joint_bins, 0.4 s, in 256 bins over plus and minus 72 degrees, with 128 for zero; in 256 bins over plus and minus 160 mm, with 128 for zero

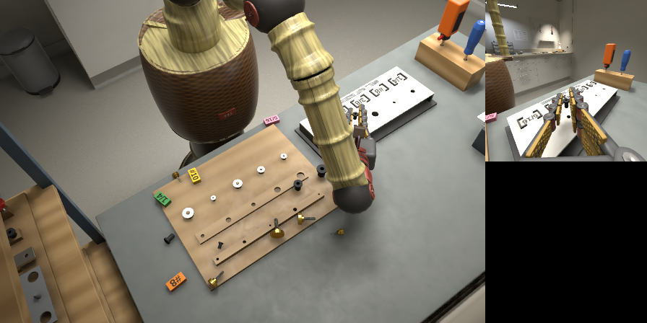R joints -6 61 11 73 46 104 21, 511 248 106, -77 61 -19, 61 79 6, 14. Torso joints 256. Base. Camera 1026 -256 891, -55 19 -81, 45 89 -9

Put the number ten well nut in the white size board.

127 131 128 125 129 129 132 24 128 128 128 128
